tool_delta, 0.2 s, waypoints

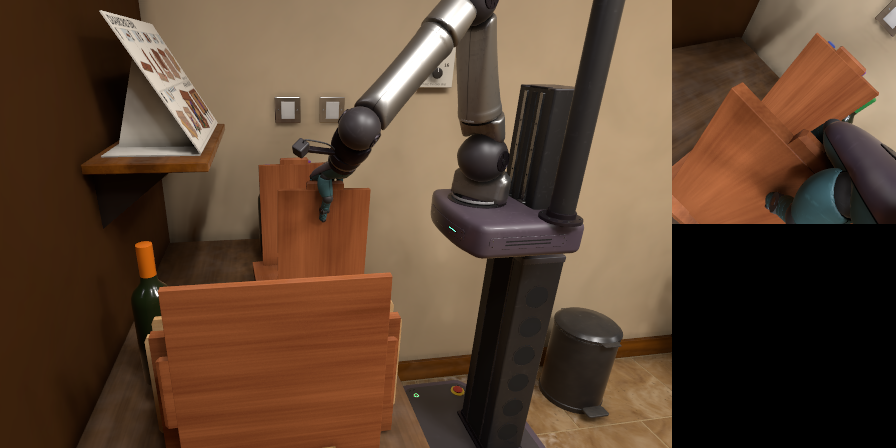R -25 325 888, -4 100 3, -42 -4 91, 7, tips 17 35 124, 22 59 125, 5 56 125, -12 52 119, -27 54 109. Base. Camera 631, 1 37 93, 100 -2 0

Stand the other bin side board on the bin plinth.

R509508499500497493493t497538479i498477489m499488494r501495498l501500500 B499500500
